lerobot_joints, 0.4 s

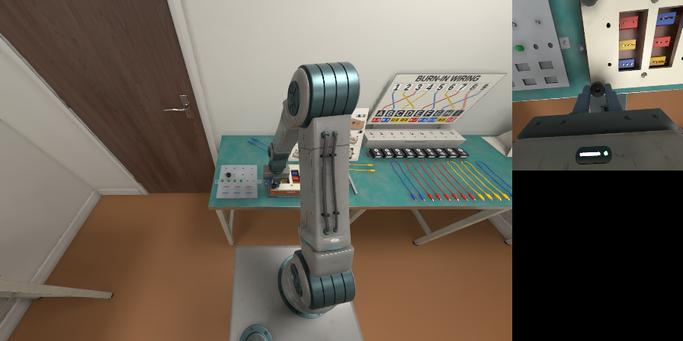R joints -9 31 -1 125 1 24 8, 461 57 896, 0 0 -100, -1 -100 0, 26. Torso joints 566. Base. Camera 0 149 1572, 63 -1 -78, -1 -100 0
{"j1.pos": -8.9, "j2.pos": 30.7, "j3.pos": -0.9, "j4.pos": 125.1, "j5.pos": 0.9, "j6.pos": 24.0, "j7.pos": 7.8, "grip.pos": 24, "t1.pos": 565.8, "forward.pos": 0.0, "left.pos": 0.0, "turn_left.pos": 0.0}

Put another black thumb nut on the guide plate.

{"j1.pos": -8.8, "j2.pos": 31.4, "j3.pos": -0.8, "j4.pos": 125.0, "j5.pos": 0.9, "j6.pos": 23.5, "j7.pos": 7.8, "grip.pos": 15, "t1.pos": 565.8, "forward.pos": 0.0, "left.pos": 0.0, "turn_left.pos": 0.0}
